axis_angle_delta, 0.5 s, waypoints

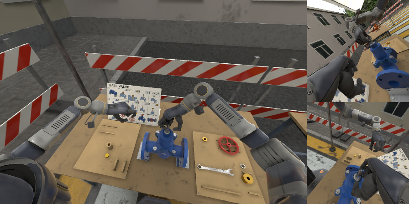R 427 -11 1022, -34 0 -94, 1 100 0, 16, tips 17 25 107, 17 70 108, 6 43 75, -10 40 66, -21 39 59. L 479 202 997, 17 -42 -89, -33 83 -45, 13, tips 18 -27 107, 17 -67 107, 6 -43 74, -10 -40 66, -22 -39 59. Base. Camera 114 15 1514, 70 12 -70, 17 -99 0

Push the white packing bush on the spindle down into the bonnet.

right position: -0.1 -0.3 0.0; gripper: 1.5; thumb: 0.0 0.0 0.0; index: 0.1 -0.4 0.0; middle: 0.0 0.0 -0.1; ring: 0.0 0.0 0.0; little: 0.0 0.0 0.0
left position: 0.0 0.0 0.0; rotation: 1.00 0.02 -0.06 0.1; gripper: 1.3; thumb: 0.0 0.0 0.0; index: 0.0 0.0 0.0; middle: 0.0 0.0 0.0; ring: 0.0 0.0 0.0; little: 0.0 0.0 0.0
base: 0.0 0.0 0.0
